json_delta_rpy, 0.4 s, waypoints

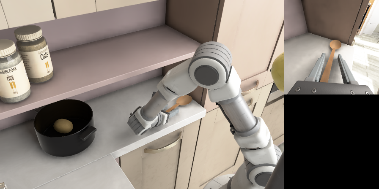R 428 15 925, 36 -86 -37, -92 -39 1, 42. Camera -182 554 1597, 67 -44 -60, -54 -84 1

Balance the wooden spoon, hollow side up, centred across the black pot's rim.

{"arm": {"position": {"x": 0.0, "y": 0.1, "z": 0.2}, "grip": 0.00}}
